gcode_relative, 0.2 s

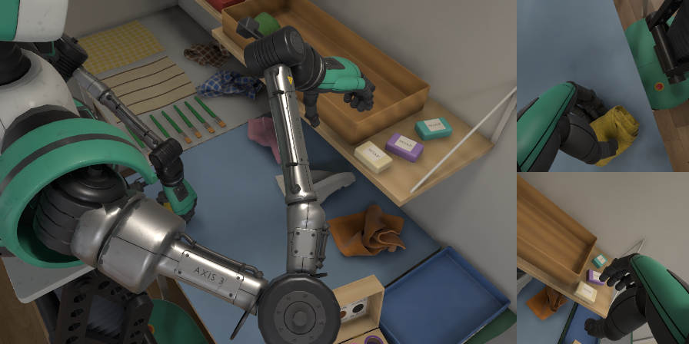R 440 -203 540, 18 -1 -98, 98 0 18, 60, tips 15 9 124, 21 84 125, 4 84 125, -13 85 121, -27 87 109. L 236 142 30, -16 52 -84, -24 81 54, 38, tips 15 -20 124, 21 -73 125, 4 -73 125, -12 -72 121, -27 -75 110. Base. Camera -26 -653 1092, 38 55 -75, 83 -56 1

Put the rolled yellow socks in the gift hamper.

T1 G91 G1 X0.0 Y0.0 Z0.0 A0.0 B0.0 C0.0 S59.8
T2 G91 G1 X-1.1 Y2.4 Z-0.6 A3.2 B0.9 C0.0 S29.7
T2 M100 (thumb) 0.1 -6.0 -0.9
T2 M100 (index) 0.0 3.0 -0.5
T2 M100 (middle) 0.0 1.2 -1.0
T2 M100 (ring) 0.0 3.7 0.2
T2 M100 (little) 0.0 2.7 0.0
